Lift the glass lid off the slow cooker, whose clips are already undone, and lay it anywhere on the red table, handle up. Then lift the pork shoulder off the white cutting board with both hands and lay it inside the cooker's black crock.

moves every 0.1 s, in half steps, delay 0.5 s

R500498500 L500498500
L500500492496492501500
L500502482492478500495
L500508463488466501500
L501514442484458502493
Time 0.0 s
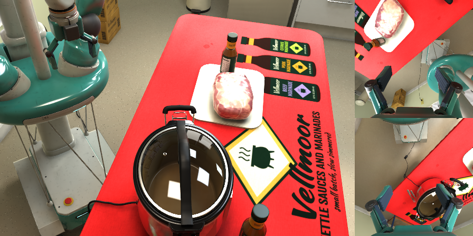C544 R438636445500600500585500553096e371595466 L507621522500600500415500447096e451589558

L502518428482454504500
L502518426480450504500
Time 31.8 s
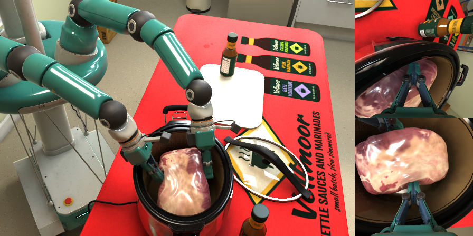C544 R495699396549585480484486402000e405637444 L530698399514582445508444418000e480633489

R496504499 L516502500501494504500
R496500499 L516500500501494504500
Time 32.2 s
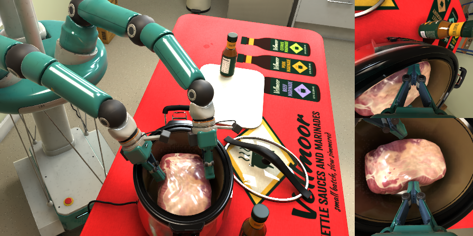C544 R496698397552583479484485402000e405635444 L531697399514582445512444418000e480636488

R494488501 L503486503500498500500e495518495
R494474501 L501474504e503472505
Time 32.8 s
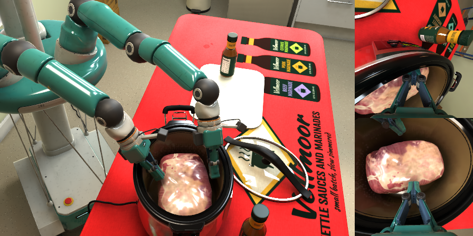C544 R495697397553582479484485402000e403633443 L535696399514583445518444419000e478651484

R470430511 L492430530
R460434515500500502540 L491436543500500500540
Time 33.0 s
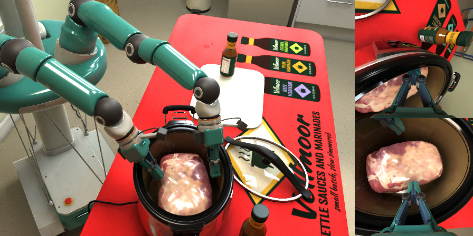C544 R495695397553582479484485402000e403631443 L535695399514583446519444419000e479649484

R457442518500500502538 L493444551500500500538
R459450517500500500540 L493452553500500500540
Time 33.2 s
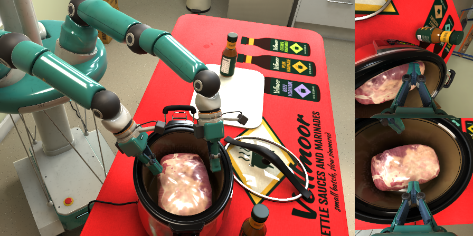C544 R494689397553582479484485402000e401626444 L535688400514583446519444419000e480640486

R459454517500500500536 L493456551500500500535
R458454515500500500540 L493456551500500502540
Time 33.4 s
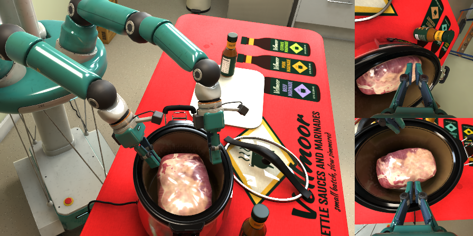C544 R492681398553582479484485402004e398619444 L534680401514583446519444419004e480632489

R458454515500500500529 L493456551500502502528
R460458515500500502523 L494458546500502500522
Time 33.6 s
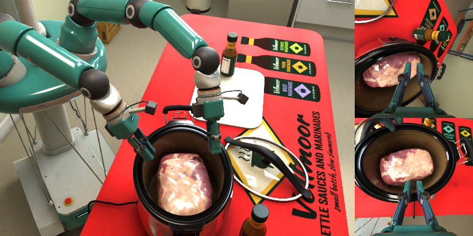C544 R487674400553582479484485402018e394612445 L533674406514583446519444419019e480621494

R470468513 L496468536
R481478508 L497480523
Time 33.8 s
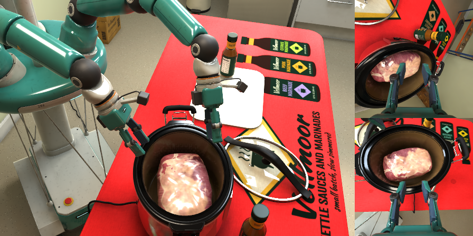C544 R483669401553582479484485402045e389605446 L533668412514583446519444419046e480613500

R491488504 L498492511
hold
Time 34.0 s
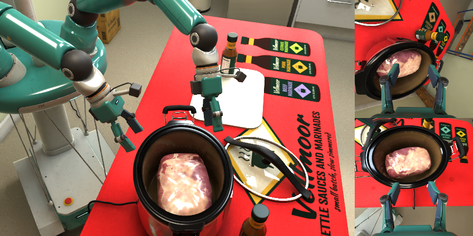C544 R478664403553582479484485402073e385600447 L532664417514583446519444419074e480606505

R500498500
hold
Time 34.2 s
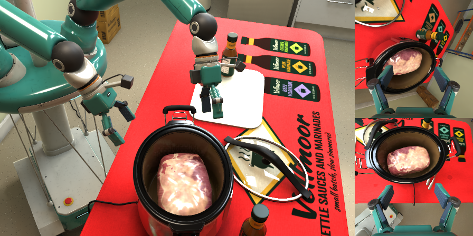C544 R474660405553582479484485402096e380595448 L531660422514583445518444419095e479602510

hold
hold
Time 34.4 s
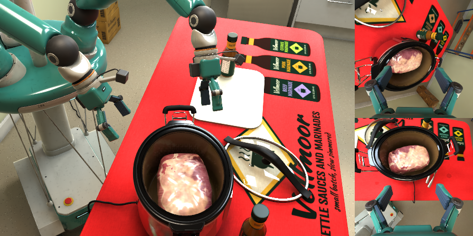C544 R472657406553582479484485402096e378593449 L531657425514583445518444419096e478599512

hold
hold
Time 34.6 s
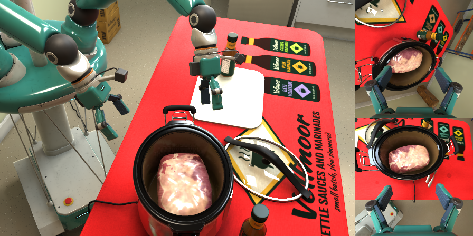C544 R471657406552583479484485402096e378593449 L531657425514583446518444419096e478599513

hold
hold
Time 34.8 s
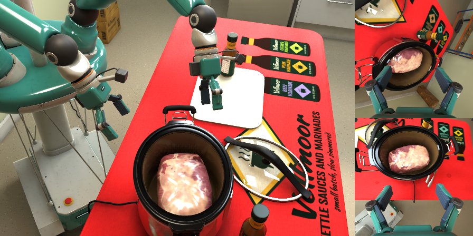C544 R471657406552583479484485402096e378593449 L531657425514583446518444419096e478599512

hold
hold
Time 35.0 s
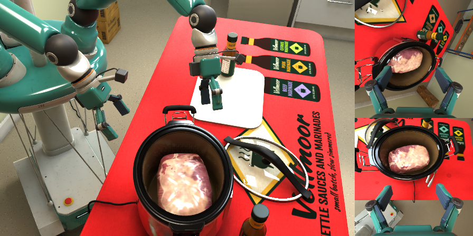C544 R471657406552583479484485402096e378593449 L531657425514583446518444419096e478599512

hold
hold
